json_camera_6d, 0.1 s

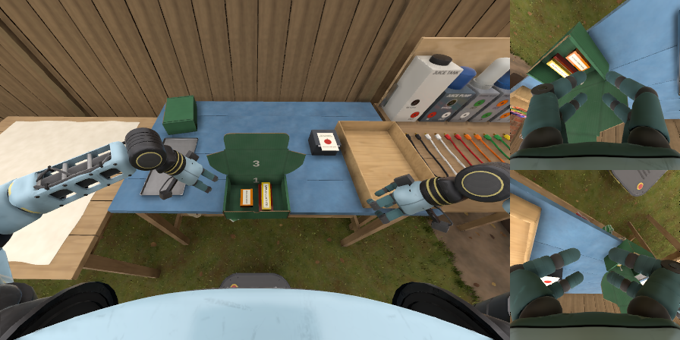R 344 100 495, -33 36 87, -80 38 -46, 32, tips 19 -24 109, 19 23 109, -19 24 109, -19 -24 109. L -153 35 545, 33 35 88, -80 -39 46, 25, tips 19 22 130, 19 -19 130, -19 -20 130, -19 19 130. Base. Head 0 54. Camera 1447, 0 -58 -81
{"right": {"position": [0.344, 0.100, 0.495], "rotation": [0.502, 0.849, -0.164, -0.800, 0.384, -0.461], "gripper": 0.032, "thumb": [0.019, -0.024, 0.109], "index": [0.019, 0.023, 0.109], "middle": [-0.019, 0.024, 0.109], "ring": [-0.019, -0.024, 0.109]}, "left": {"position": [-0.153, 0.035, 0.545], "rotation": [-0.499, 0.852, -0.157, -0.802, -0.385, 0.457], "gripper": 0.025, "thumb": [0.019, 0.022, 0.130], "index": [0.019, -0.019, 0.130], "middle": [-0.019, -0.020, 0.130], "ring": [-0.019, 0.019, 0.130]}, "base": [0.000, 0.000, 0.000], "head": [0.001, 0.948]}

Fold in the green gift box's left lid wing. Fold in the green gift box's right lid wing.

{"right": {"position": [0.306, 0.056, 0.511], "rotation": [0.583, 0.813, 0.000, -0.686, 0.493, -0.535], "gripper": 0.033, "thumb": [0.019, -0.025, 0.109], "index": [0.019, 0.025, 0.110], "middle": [-0.019, 0.025, 0.110], "ring": [-0.019, -0.025, 0.110]}, "left": {"position": [-0.177, 0.014, 0.543], "rotation": [-0.590, 0.808, -0.002, -0.684, -0.498, 0.533], "gripper": 0.034, "thumb": [0.019, 0.025, 0.131], "index": [0.019, -0.026, 0.131], "middle": [-0.019, -0.025, 0.132], "ring": [-0.019, 0.025, 0.131]}, "base": [0.000, 0.000, 0.000], "head": [0.002, 0.947]}
